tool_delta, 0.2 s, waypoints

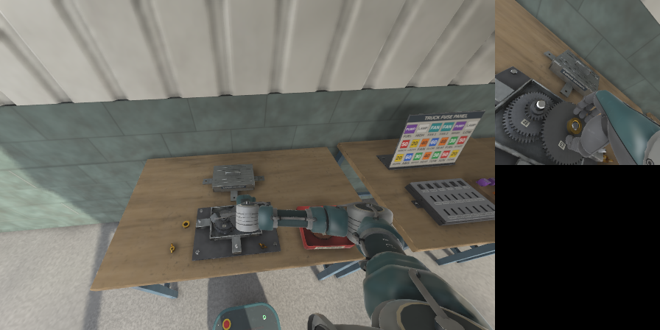R -23 658 333, 1 100 4, -8 -4 100, 43, tips 14 17 124, 21 74 125, 4 75 125, -12 70 122, -28 74 110. Base. Head -8 47. Camera 1569, 0 73 68, 100 0 0

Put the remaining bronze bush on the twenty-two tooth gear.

R521501483500500500506t501498500i500504500m500503500r500509500l501507500 B500500500 E503500
